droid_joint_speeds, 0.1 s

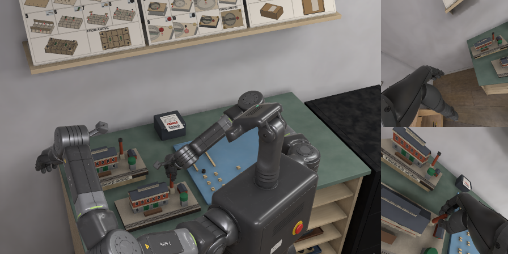R joints 91 26 -112 106 45 -83 114, 490 -105 107, 5 -3 -100, 91 -40 6, 5, tips 15 35 124, 24 56 125, 6 53 125, -10 41 60, -20 38 55. L joints 5 120 26 100 113 -76 22, 382 396 501, 0 0 -100, -100 0 0, 96, tips 15 12 123, 21 -106 124, 4 -106 125, -13 -107 122, -28 -104 102. Torso joints 387. Base. Camera -587 888 1454, 56 -57 -60, -71 -71 1

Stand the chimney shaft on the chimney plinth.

[-0.04, -0.01, -0.01, 0.00, -0.04, 0.00, 0.03, 1.00, 0.000, 0.000, 0.000, 0.000, 0.000, 0.000, 0.000, 0.000, 0.000, 0.000, 0.000, 0.000, 0.000, 0.000, 0.000, 0.00, 0.00, 0.00, 0.00, 0.00, 0.00, 0.00, 0.00, 0.000, 0.000, 0.000, 0.000, 0.000, 0.000, 0.000, 0.000, 0.000, 0.000, 0.000, 0.000, 0.000, 0.000, 0.000, 0.000, 0.000, 0.000, 0.00]
